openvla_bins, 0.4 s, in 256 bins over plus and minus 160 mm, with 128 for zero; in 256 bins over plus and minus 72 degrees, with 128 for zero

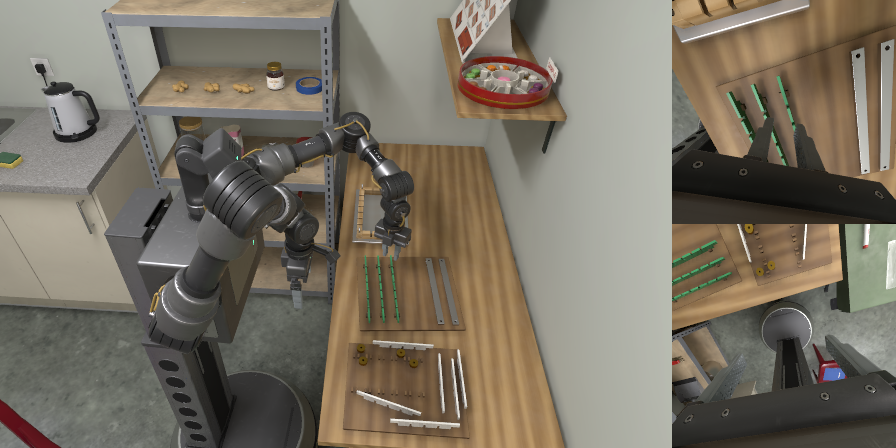R -84 155 1243, 1 75 66, -12 65 -75, 110. L 184 101 1654, 1 75 66, 86 33 -39, 30. Base. Camera 1268, -1 -75 -66

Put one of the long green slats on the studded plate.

128 128 128 128 128 128 255 134 164 96 128 98 102 68 128 128 128
